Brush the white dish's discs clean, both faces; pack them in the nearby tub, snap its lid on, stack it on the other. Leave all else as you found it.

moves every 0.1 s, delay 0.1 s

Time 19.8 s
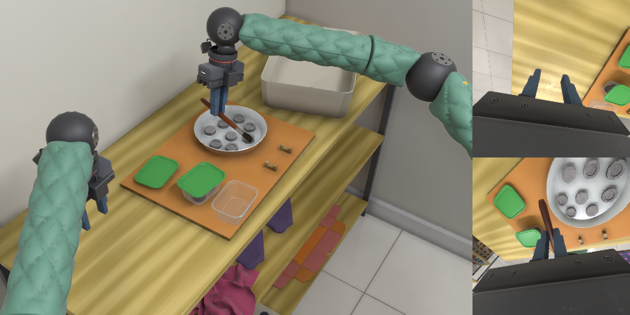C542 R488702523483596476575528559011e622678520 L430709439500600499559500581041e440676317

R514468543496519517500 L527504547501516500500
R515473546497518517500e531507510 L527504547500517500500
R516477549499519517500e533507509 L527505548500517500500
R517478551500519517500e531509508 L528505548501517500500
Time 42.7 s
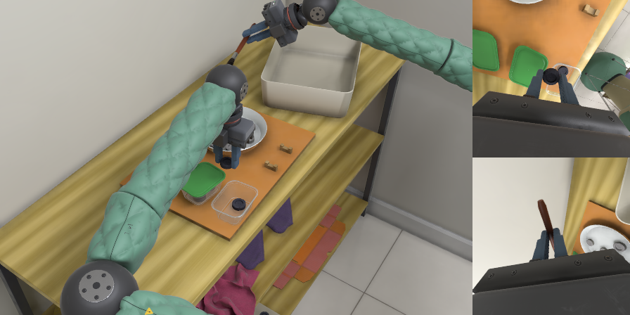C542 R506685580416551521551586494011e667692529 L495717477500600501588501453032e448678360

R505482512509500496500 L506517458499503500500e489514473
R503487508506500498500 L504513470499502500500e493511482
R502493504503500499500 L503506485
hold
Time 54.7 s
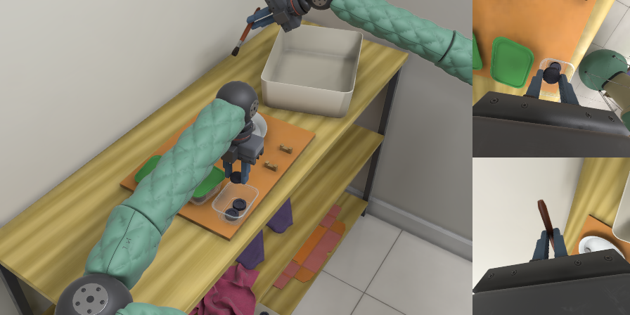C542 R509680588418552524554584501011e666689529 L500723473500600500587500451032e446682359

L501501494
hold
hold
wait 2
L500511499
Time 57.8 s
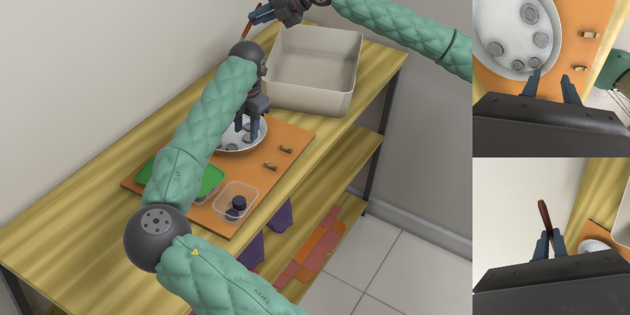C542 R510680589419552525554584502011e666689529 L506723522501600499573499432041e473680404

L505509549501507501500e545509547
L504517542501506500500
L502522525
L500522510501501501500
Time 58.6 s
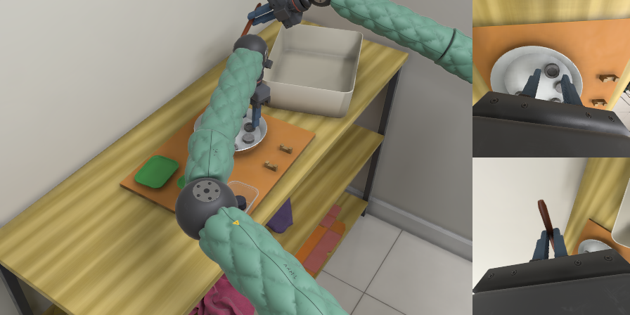C542 R509680589419552525555584502011e666689529 L508733544500600499567500425041e487686419

hold
L500499498
L500504498
L501513497501500499500
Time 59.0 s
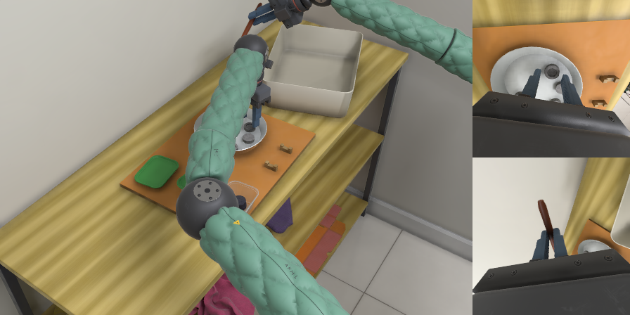C542 R510680589419552525554584502011e666689529 L508734544500600499567500425041e487686419

L501515497
L500508498501500500500
hold
hold
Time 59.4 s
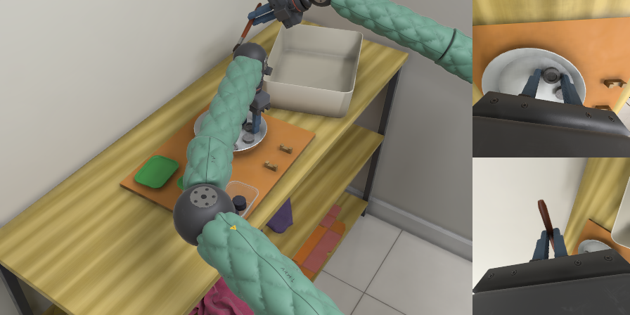C542 R509680589419552525555584502011e666689529 L508739544500600500567500425041e486689418

L500498498500500500494
hold
hold
L500499499500500500494
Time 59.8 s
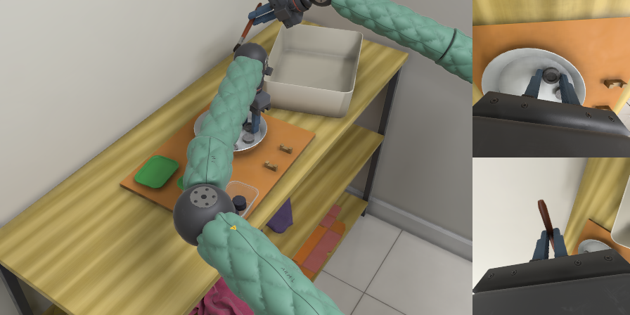C542 R510680589419552525554584502011e666689529 L508739544500600500567500425035e486689418

hold
L500498499500500500494
L500497498
L500488498
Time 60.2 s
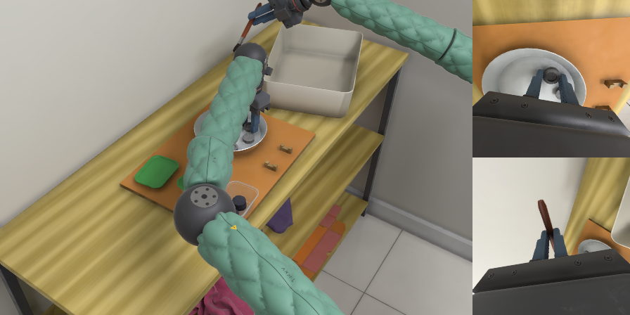C542 R510680589419552525554584502011e666689529 L508739544500600500567500425032e486689418

L499476498e509490505
L495462495501497500500
R500497497 L489454490500493500500
R497498490 L482454485500489500500
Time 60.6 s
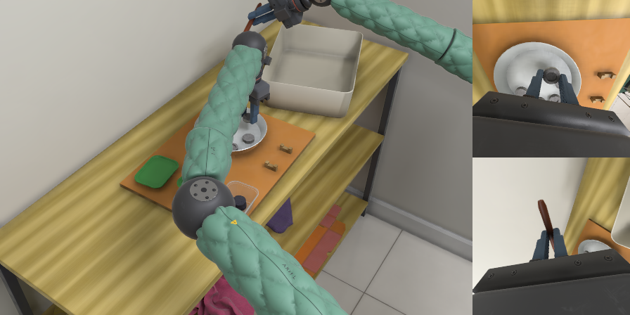C542 R510680589419552525554584502011e666689529 L506725542500600500570500429032e485681416

R493498482 L476456483500486500500
R489499472 L473457481500484500500e496482493
R486498465 L474457480500484500500e496481492
R485498461 L475457480500484500500e497483492
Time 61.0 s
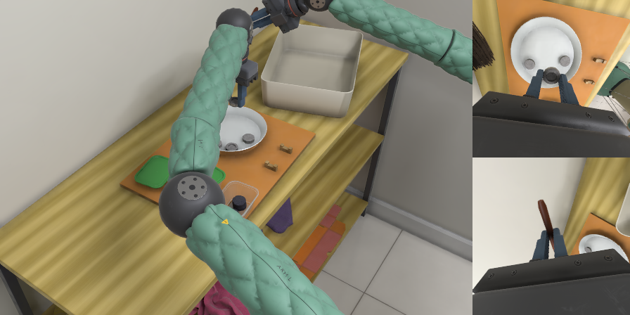C542 R505680579419552526554584501011e666688529 L496707535500600500584500446032e480672409

R486497462500499500500 L476459481500485499500e499486495
R489499470 L481468485500488499500
R492499479 L486476490500491500500
R496499489 L493488494
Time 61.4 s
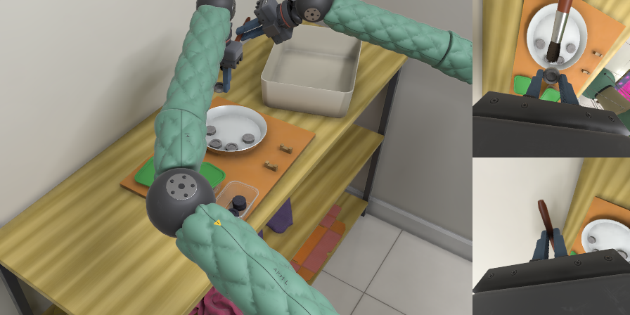C542 R501680567419552525554584502011e664687529 L487694529501600501592500462032e477666405

R499499495
hold
hold
L500499498500499500500
hold
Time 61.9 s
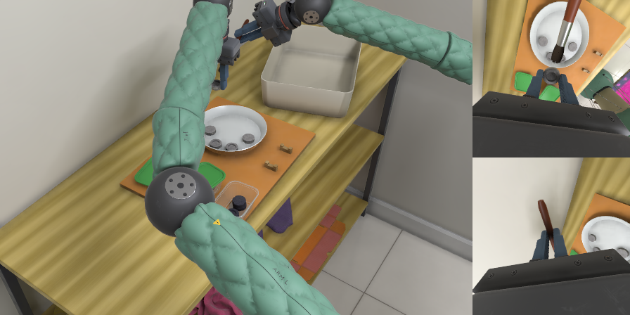C542 R500680566419552525554584502011e664687529 L487693529500600500593500463032e477665404

hold
R500499498 L500498499
Re494500500
hold
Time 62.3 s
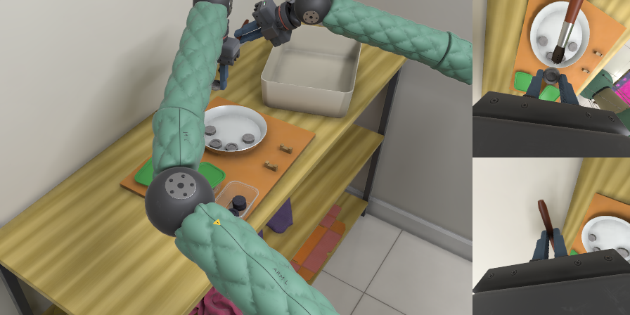C542 R500680566419552525554584502011e664687529 L487693529500600500593500464032e477665404

hold
hold
R494500490
R488503480
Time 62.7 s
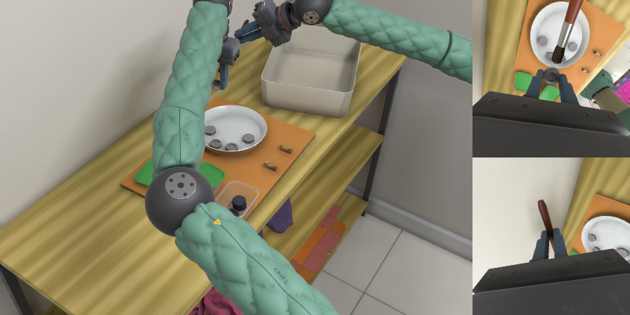C542 R499680565418552525554584502011e664686529 L487693529500600500593500464032e477665404

R485505470500499499500
R487505470
R498503489
R508501510501500500500e502504500
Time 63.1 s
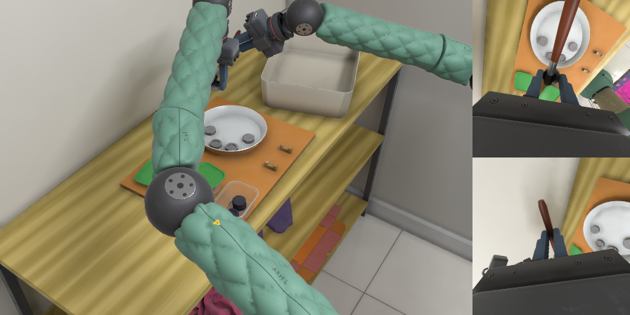C542 R495682555418553524555584501011e661687529 L487693529500600500593500463032e477665404

R507500503e501501500
R500500486e495501500
R501499492
R509501513500500499500
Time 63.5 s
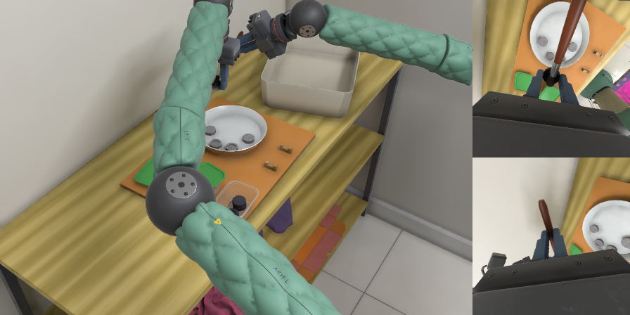C542 R496682555418552524554584501011e663686529 L487693529500600500593500463032e477665404

R513506528495500501500
R509513527489500504500
R505523520485500506500
R501530510484500507500
